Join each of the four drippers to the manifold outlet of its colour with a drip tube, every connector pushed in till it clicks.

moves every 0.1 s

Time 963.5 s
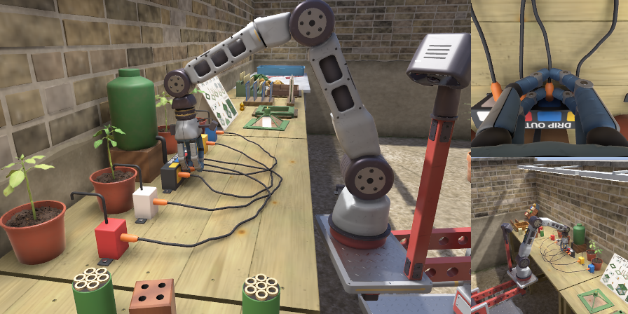C519 R466593490510599498483500401000t518493648i518506648m482511646r482488646e545495477

R501500500
R501500500
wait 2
R500500500t500528482i500462472m500463477r500538476
Rt500509492i500483488m500483490r500518490
Rt500486498i500512498m500508499r500493499
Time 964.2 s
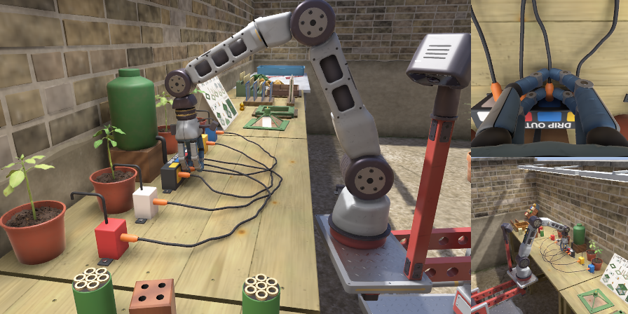C519 R466593490510600498483500401000t518493647i518506647m482512646r482487646e545494477

Rt500478499i500523499m500517500r500484500
Rt500476500i500527500m500520501r500482500
R500498500t500486501i500519501m500515502r500485501
R504489499t500496501i500507501m500506501r500494501
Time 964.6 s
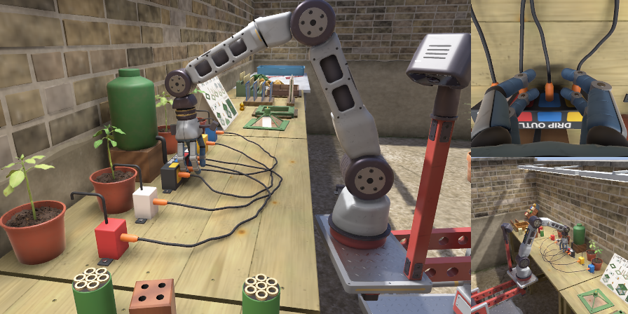C519 R466593490510600498483500401044t518470646i518529646m482529646r482471646e545494477

R510477498500500501500i500500501m500501500r500499500
R518466497501500506500t500502500i500498500m500499500r500501500
R525462496501500511500
R531462495502500516500r500501500
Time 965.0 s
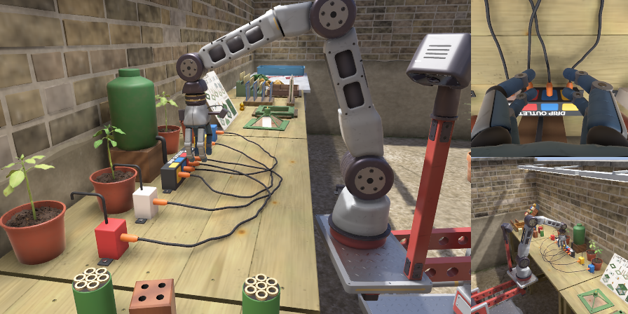C519 R473581489501600499483500401042t518471647i518529647m482530647r482470646e560489474

R533466495503500518500
R536469494503500519500
R536472494503500518500
R533477495502500513500
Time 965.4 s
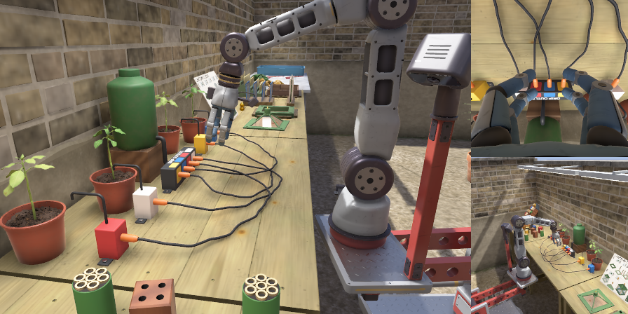C519 R487567487475597504483500401042t518471647i518529646m482529647r482471646e592485469

R526484496501500508500
R514492498
R505497499
hold
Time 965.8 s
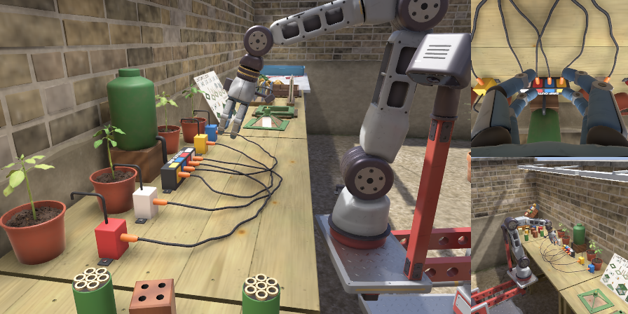C519 R493563485468595505483500401042t518471647i518529646m482529647r482471646e604487467

hold
hold
hold
hold
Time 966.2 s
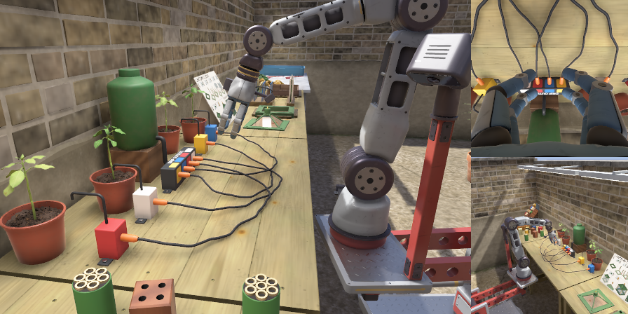C519 R493563485468595505483500401042t518471647i518529646m482529647r482471646e604487467

hold
hold
hold
hold
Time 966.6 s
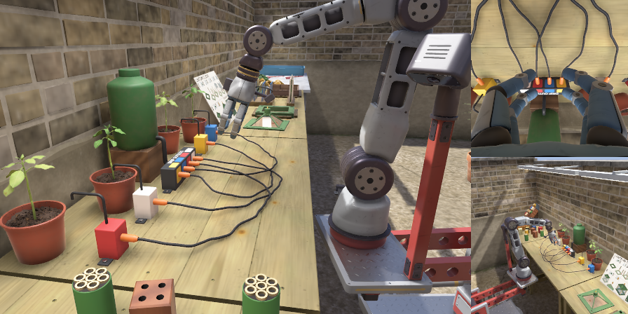C519 R493563485468595505483500401042t518471647i518529646m482529647r482471646e604487467

done
